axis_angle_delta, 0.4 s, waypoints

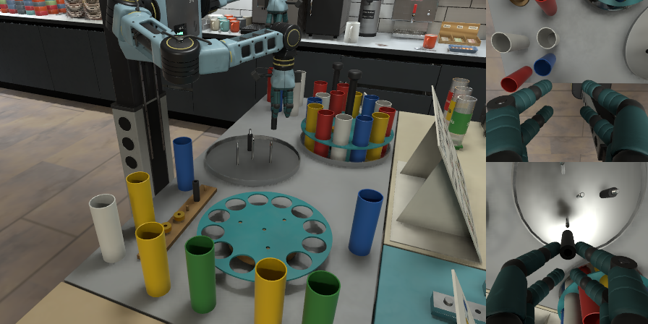R 495 -104 182, 0 0 -100, -43 90 0, 14, tips 19 -14 131, 19 16 131, -19 11 130, -19 -11 129. L 350 274 332, 0 0 -100, 0 -100 0, 34, tips 19 25 131, 19 -25 131, -19 -25 131, -19 25 131. Base. Camera 782 -1092 593, -33 80 -50, 92 39 0

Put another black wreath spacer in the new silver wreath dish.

right position: -0.5 -0.3 -3.4; gripper: 1.0; thumb: 0.0 0.2 -0.1; index: 0.0 -0.2 -0.1; middle: 0.0 0.3 0.1; ring: 0.0 -0.3 0.1
left position: 0.0 0.0 0.0; rotation: 0.97 -0.22 0.01 0.1; gripper: 3.4; thumb: 0.0 0.0 0.0; index: 0.0 0.0 0.0; middle: 0.0 0.0 0.0; ring: 0.0 0.0 0.0
base: 0.0 0.0 0.0
